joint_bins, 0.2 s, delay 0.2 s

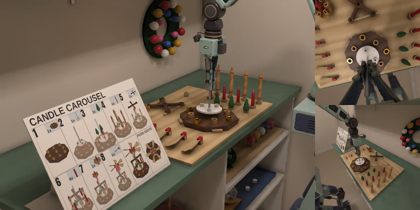R joints -2 20 3 114 0 46 5, 462 37 162, 1 1 -100, 0 -100 -1, 6. Torso joints 415. Base. Camera -272 1395 649, 55 -76 -35, -81 -59 0

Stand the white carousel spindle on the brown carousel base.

128 128 128 128 128 128 128 0 128 128 128 128
